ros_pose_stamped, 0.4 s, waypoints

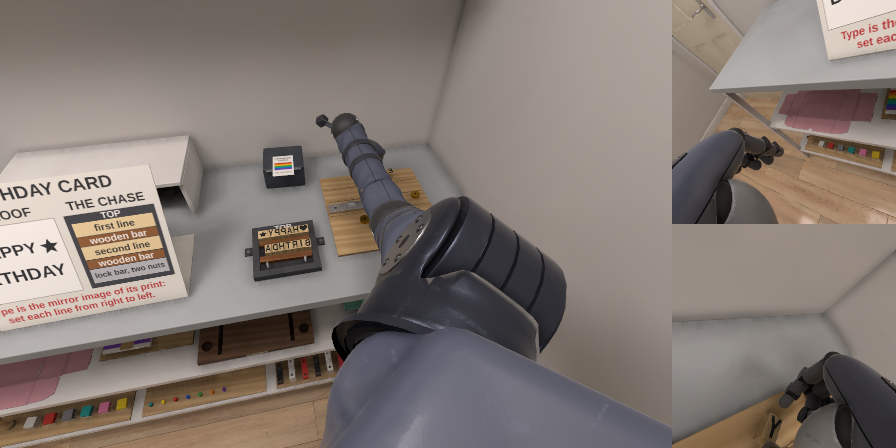R 395 -772 44, 0 0 -100, -22 -98 0, 21, tips 15 22 124, 15 72 125, 6 44 74, -10 40 66, -21 39 59. L 611 227 99, 0 0 -100, -100 0 0, 96, tips 15 12 123, 21 -106 124, 4 -106 125, -13 -107 122, -28 -104 102. Base. Head -60 48. Camera 89 -68 653, 33 -58 -75, -87 -50 0
right_pose: {position: {x: 0.3945, y: -0.7717, z: 0.0442}, orientation: {x: -0.994, y: 0.109, z: -0.001, w: 0.001}}
right_gripper: {position: 0.0206}
right_thumb: {thumb_x: 0.0146, thumb_y: 0.0221, thumb_z: 0.1240}
right_index: {index_x: 0.0154, index_y: 0.0719, index_z: 0.1250}
right_middle: {middle_x: 0.0061, middle_y: 0.0436, middle_z: 0.0743}
right_ring: {ring_x: -0.0101, ring_y: 0.0405, ring_z: 0.0662}
right_little: {little_x: -0.0213, little_y: 0.0391, little_z: 0.0595}
left_pose: {position: {x: 0.6108, y: 0.2274, z: 0.0991}, orientation: {x: 0.707, y: -0.707, z: 0.000, w: 0.000}}
left_gripper: {position: 0.0960}
left_thumb: {thumb_x: 0.0151, thumb_y: 0.0120, thumb_z: 0.1231}
left_index: {index_x: 0.0211, index_y: -0.1056, index_z: 0.1242}
left_middle: {middle_x: 0.0040, middle_y: -0.1062, middle_z: 0.1253}
left_ring: {ring_x: -0.0126, ring_y: -0.1069, ring_z: 0.1215}
left_little: {little_x: -0.0282, little_y: -0.1044, little_z: 0.1022}
base: {forward: 0.0000, left: 0.0000, turn_left: 0.000}
head: {pan: -1.053, tilt: 0.842}

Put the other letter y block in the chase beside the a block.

right_pose: {position: {x: 0.3952, y: -0.7714, z: 0.0336}, orientation: {x: -0.994, y: 0.109, z: -0.002, w: 0.000}}
right_gripper: {position: 0.0201}
right_thumb: {thumb_x: 0.0147, thumb_y: 0.0220, thumb_z: 0.1240}
right_index: {index_x: 0.0144, index_y: 0.0714, index_z: 0.1250}
right_middle: {middle_x: 0.0061, middle_y: 0.0437, middle_z: 0.0745}
right_ring: {ring_x: -0.0102, ring_y: 0.0405, ring_z: 0.0655}
right_little: {little_x: -0.0210, little_y: 0.0390, little_z: 0.0595}
left_pose: {position: {x: 0.6112, y: 0.2276, z: 0.0991}, orientation: {x: 0.707, y: -0.707, z: 0.000, w: 0.000}}
base: {forward: 0.0000, left: -0.0001, turn_left: 0.000}
head: {pan: -1.051, tilt: 0.842}
